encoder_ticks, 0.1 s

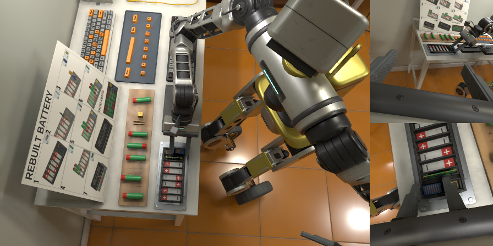R joints 29 33 -58 124 -139 72 6, 351 -8 33, 26 51 -82, 89 -45 0, 39. L joints -41 31 76 117 130 -93 122, 224 407 238, 63 -72 -29, -74 -67 4, 110. Torso joints 383. Base. Camera 499 264 1059, -18 -32 -93, -92 40 4
2372,2426,1392,3460,461,2864,2112,39,1576,2403,2910,3374,3523,992,3431,110,383,0,0,2048

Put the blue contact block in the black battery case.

2373,2426,1392,3460,461,2864,2112,44,1576,2403,2910,3374,3523,992,3431,110,383,0,0,2048
